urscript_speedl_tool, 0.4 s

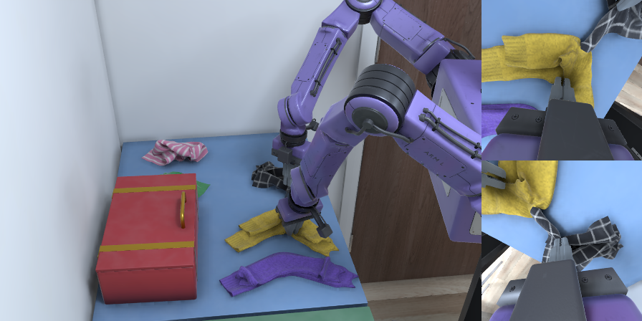R 116 838 1115, -3 100 -2, -81 -1 59, 2. L 110 871 961, -12 93 34, 93 -1 36, 5. Base. Camera 890, -1 57 82, 100 2 0

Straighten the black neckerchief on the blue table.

speedl(in_tool([0.003, 0.001, 0.003, 0.02, 0.01, -0.04]), a=5) # right
rq_move(248) # right
speedl(in_tool([0.000, 0.000, 0.000, 0.00, 0.00, 0.00]), a=5) # left
rq_move(235) # left
set_base([0.000, 0.000, 0.000])
